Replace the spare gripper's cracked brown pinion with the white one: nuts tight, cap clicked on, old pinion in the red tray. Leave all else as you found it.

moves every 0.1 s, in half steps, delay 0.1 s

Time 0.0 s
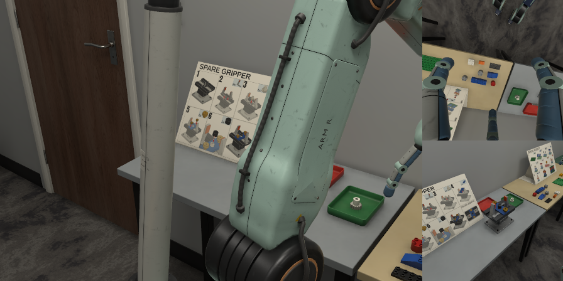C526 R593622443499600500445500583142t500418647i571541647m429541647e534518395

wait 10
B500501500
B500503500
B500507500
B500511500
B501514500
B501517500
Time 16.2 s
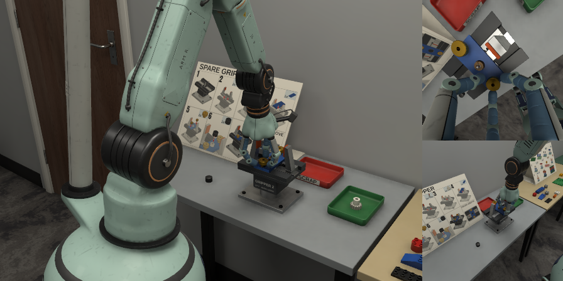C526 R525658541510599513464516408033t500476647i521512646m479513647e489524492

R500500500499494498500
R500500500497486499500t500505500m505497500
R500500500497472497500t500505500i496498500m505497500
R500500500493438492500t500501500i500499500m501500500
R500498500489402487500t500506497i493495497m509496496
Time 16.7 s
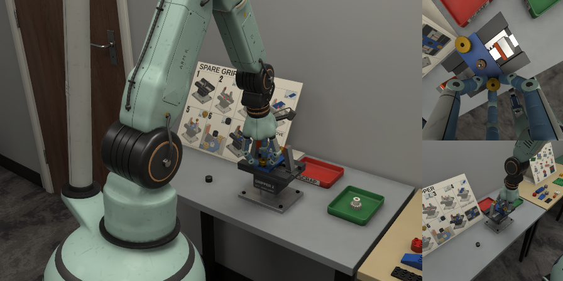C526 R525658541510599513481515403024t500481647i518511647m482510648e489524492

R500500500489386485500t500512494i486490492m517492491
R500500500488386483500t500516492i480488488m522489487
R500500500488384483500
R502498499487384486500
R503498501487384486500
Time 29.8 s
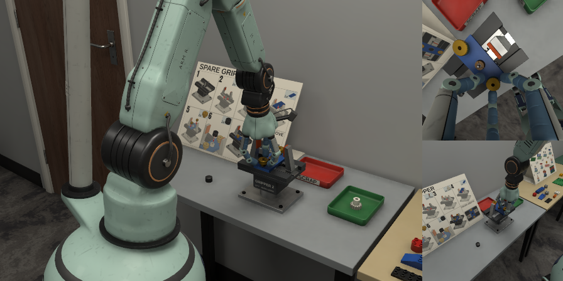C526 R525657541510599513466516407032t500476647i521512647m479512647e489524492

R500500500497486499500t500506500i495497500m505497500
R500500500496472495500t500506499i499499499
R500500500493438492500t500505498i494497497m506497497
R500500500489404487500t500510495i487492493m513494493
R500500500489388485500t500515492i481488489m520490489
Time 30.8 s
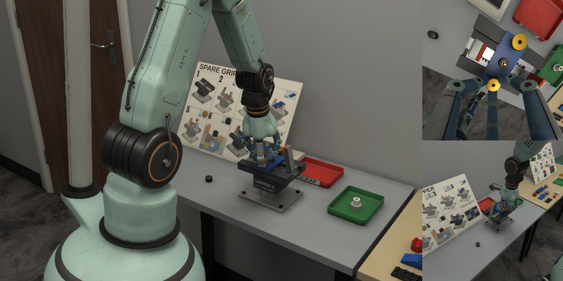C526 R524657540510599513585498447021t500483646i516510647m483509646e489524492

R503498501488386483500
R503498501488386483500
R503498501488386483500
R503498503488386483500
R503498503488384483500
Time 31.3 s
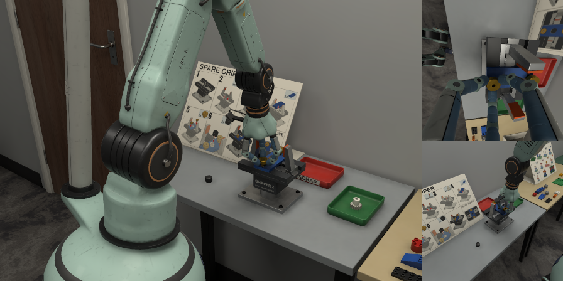C526 R524657540510599513585485550020t500484645i516510647m483509647e489524492

R503498503488384483500
R501498504488386483500t500513494m522490487
R501498504488384483500
R501500504488384483500
R501500504488384483500i482489490
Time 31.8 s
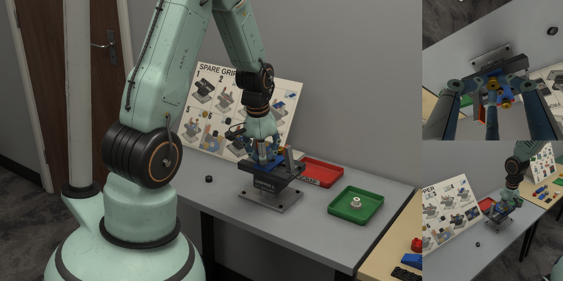C526 R524657540510599513504487599020t500483646i516510646m483509647e489524492

R499500504489384485500
R499500503489386485500
R501500502488386483500
R499500503488384483500
R499500503489386485500
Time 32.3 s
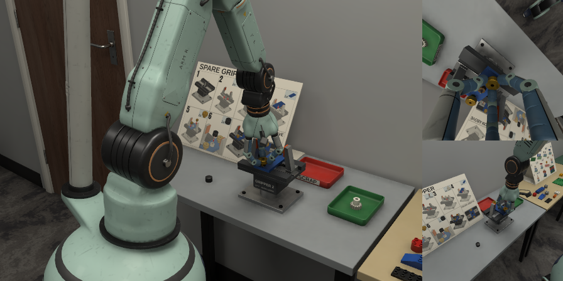C526 R525657540510599513413502549020t500482646i516509645m484509647e489524492

R501500502489384485500i483491491m521492488
R501500502488386483500
R501500502490394484500
R501500502494432489500
R500500500499476496500t500516493i481491491m518491490
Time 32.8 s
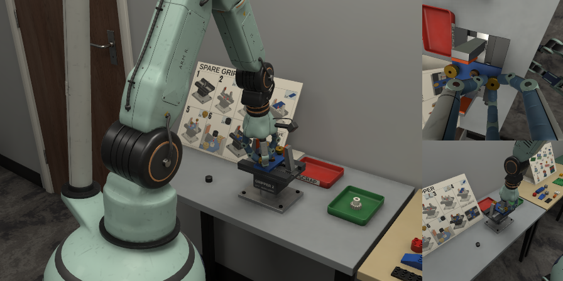C526 R524657540510599512423516438020t500482647i517508646m485509646e489524492

hold
hold
R500498500503510501500t500512494i485493493m514493492
R500498500503528503500t500504498i495498498m505497498
R500494500507564508500t500499500i501501500m499500500
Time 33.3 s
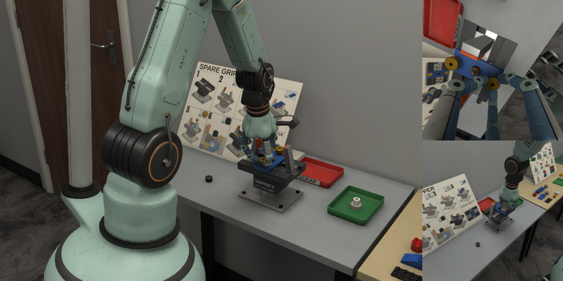C526 R524657540510599513428516432020t500482647i517508646m485509646e489524492

R500492500511596513500t500497500i502502500m497501500
R500492500513610514500t500495500i503503500m496502500
R500496500513614514500
R500498500513616514500t500497500m498501500
R500500500511616515500i500501500
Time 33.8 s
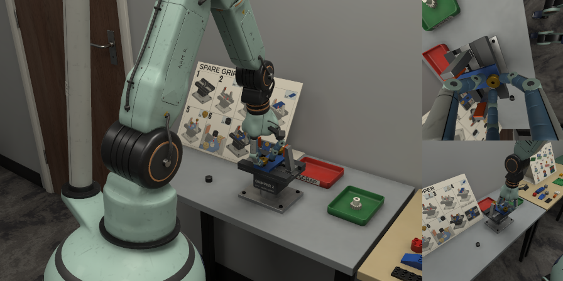C526 R525655540510599513401509512030t500477647i521511646m481511646e488523491

R500500500512616517500i500501500m499500500
R500500500514616516500m498500500
R500500500513614514500t500500499
R500500500511614515500
R500500500512616517500
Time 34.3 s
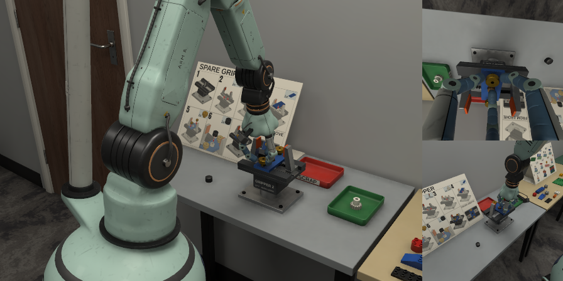C526 R525655540511599513456493589032t500476647i521512646m480512646e488523491

R500500500514616516500
R500500500514616516500
R500500500513616514500
R500500500511614515500
R500500500514614516500
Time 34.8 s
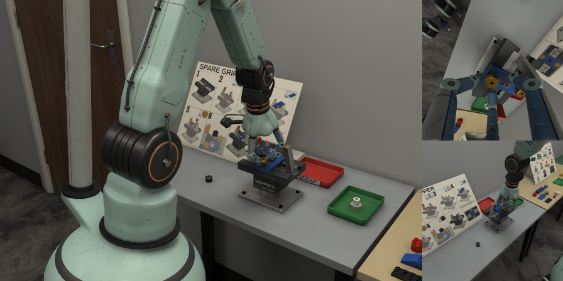C526 R525655540511599513569483571033t500476646i521512646m479512646e488523491

R500500500514614516500
R500500500514616516500
R500500500511616515500
R500500500511616515500
R500500500513614514500
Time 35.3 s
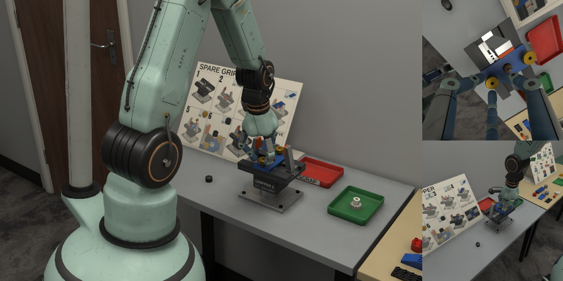C526 R525655540510599513595494470033t500476646i521512646m479512646e488523491

R500500500513614514500
R500502500514616516500
R500504500512614517500
R500508500512616517500
R500508500511608513500
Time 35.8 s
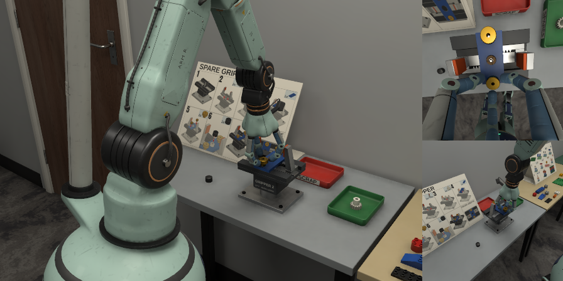C526 R525656540510599513528510404033t500476646i521512646m479512646e489523491

R500506500507568508500
R500502500503526503500
hold
hold
R498500501500496500500t500504500i496498500m504499500
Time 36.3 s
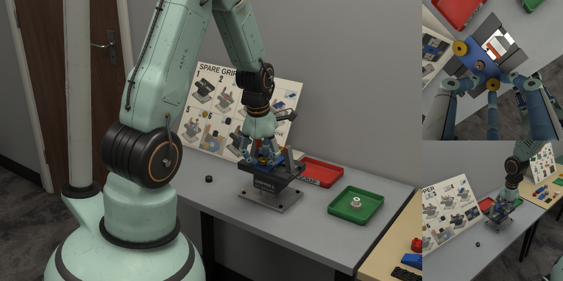C526 R525657541510599513465516408033t500476646i521512646m479512646e489524492

R498500501499494498500
R500498500497486499500t500504500m503498500
R500498500497472497500t500504500m503498500
R500500500493438492500t500504500i501500500m503498500
R500500500489404487500t500500499i499499500m501500500
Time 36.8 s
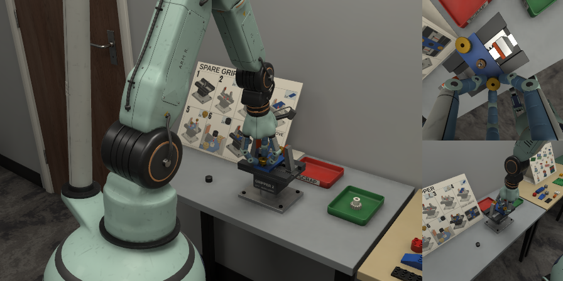C526 R525657541510599513477515404025t500480646i518511647m482510646e489524492

R500500500489388485500t500505497i491495496m508497496
R500500500489384485500t500510495i484491492m515493492
R500500500486384484500t500514494i481488489m519491489
R500500500486384484500
R500500500489386485500
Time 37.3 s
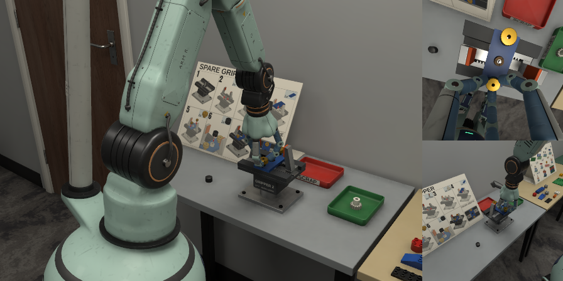C526 R524657541511599513571501429022t500482645i517510646m483508646e489524492

R502498499489386485500t500511495m519493490
R503498501489384485500m520493490
R503500501486384484500
R503498501488386483500
R503498501488386483500
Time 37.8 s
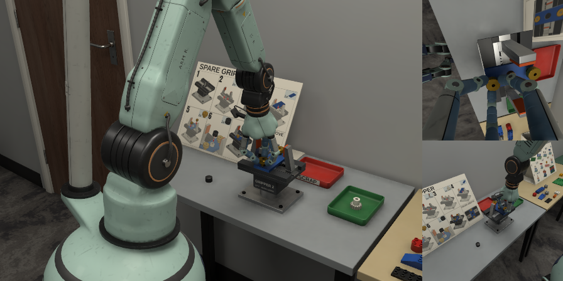C526 R524657540510599513597488519021t500483645i516510646m482508646e489524492

R503500501488384483500
R501500504488382483500
R501500504488386483500
R501498504488386483500i484490491m521492488
R501498504488384483500
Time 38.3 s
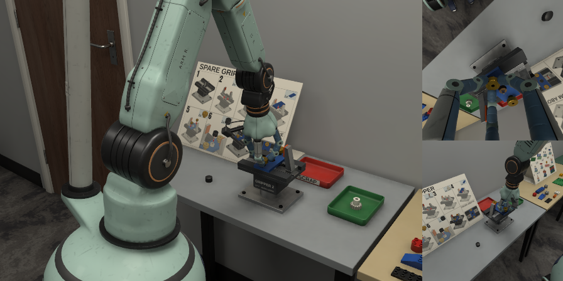C526 R524657540510599513516486598021t500483645i516510645m482509646e489524492

R501500504488384483500
R499500503488384483500
R499500503489386485500
R501500502487386486500t500514494i484492492m519493490
R501500502488384483500
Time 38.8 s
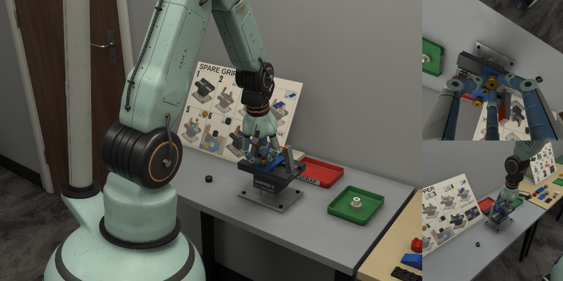C526 R524657540510599513419500559021t500481646i516508645m484508646e489524491

R499500503488382483500
R501500502488384483500
R501500502488386483500
R501500502490392484500
R501502502495434491500
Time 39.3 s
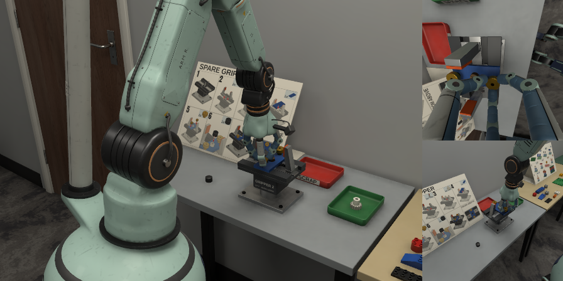C526 R525657540510599512412515454021t500481647i517508645m485509645e489524492

R500502500499476496500t499514493m516491491
hold
Ri482493491
R501500502500502500500t500511495i486495494m512493494
R501500502501512502500t500504498i495498498m504498498
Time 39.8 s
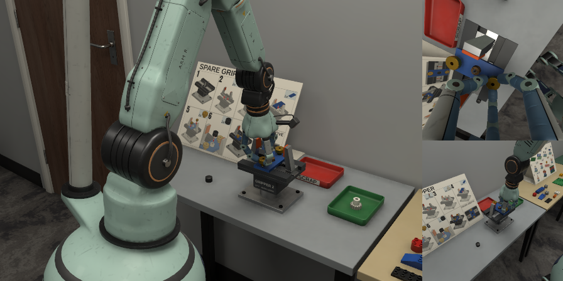C526 R524657540510599513430516430020t500482646i517508646m485509645e489524491

R500500500503528503500t500499500i501500500m499500500
R500496500507562508500t500497500i502502500m497501500
R500494500511596513500t500496500i503502500m497501500
R500494500513610514500
R500496500513612514500i501501500
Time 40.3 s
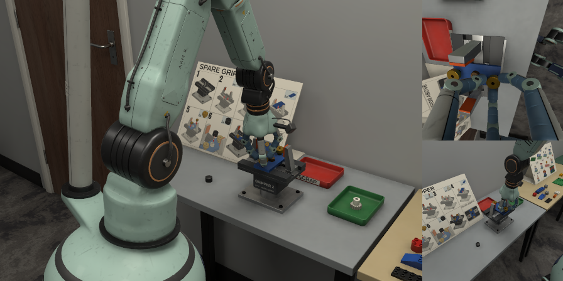C526 R524656541510599513406513469027t500479647i520509646m483511645e488523491

R500498500511614515500t500498500i500501500m499501501
R500500500511614515500i500502501m498501501
R501500502511616515500m498501501
R500500500514614516500
R500500500514614516500
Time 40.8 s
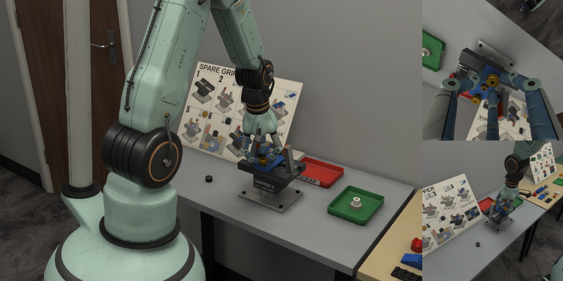C526 R525655541511599512428499569032t500476647i521512647m480512646e488523491

R500500500511612515500m499500500
R500500500511612515500
R500500500513614514500
R500500500514616516500
R500500500514612516500
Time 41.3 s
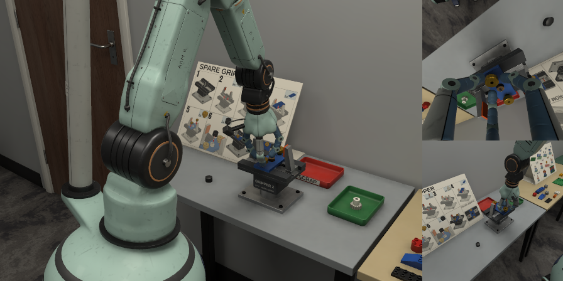C526 R525655541511599513527485595032t500475647i521512647m479512646e488523491

R500500500511612515500
R500500500511614515500
R500500500513614514500
R500500500514616516500
R500502500514612516500
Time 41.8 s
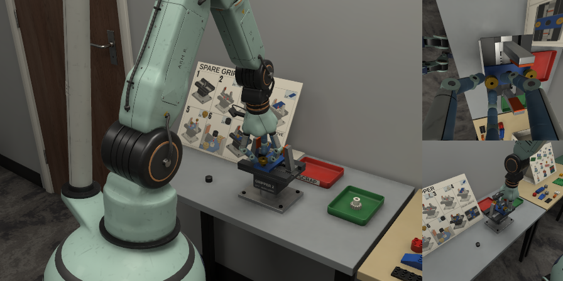C526 R525655541511599513597487518033t500475647i521512647m479512646e488523491

R500504500511614515500
R500506500511614515500
R498508501511606515500
R500506500507566508500
R500502500503524503500
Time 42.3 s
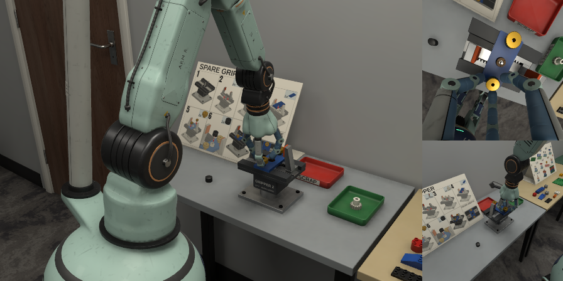C526 R524656541510599513565503424033t500475647i521512647m479512646e489524491

hold
hold
R501500497499496498500t500505500i495497500m504498500
R501502497499494498500
R500502500497486499500t500505500i495497500
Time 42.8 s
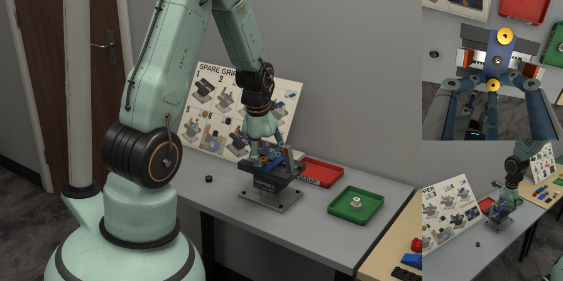C526 R525657541510599513557505418031t500476647i521512647m480512646e489524491

R500500500497472497500t500505500i495497500m504498500
R500500500493438492500t500501500i498499499m501499500
R500500500489406487500t500506497i491494495m509496496
R500500500489388485500t500512494i484490491m516492492
R500500500489386485500t500515492i481488488m520490489
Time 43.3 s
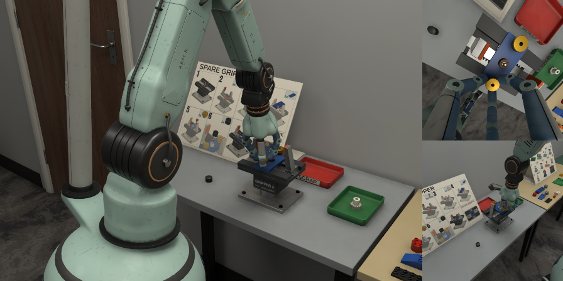C526 R525657540511599513587497452023t500481647i516510647m482509647e489524492

R500498500487388486500t500514493m519491489
R502498499486388484500
R502498499488386483500t500513494m519491489
R502498499489388485500
R503498501489386485500
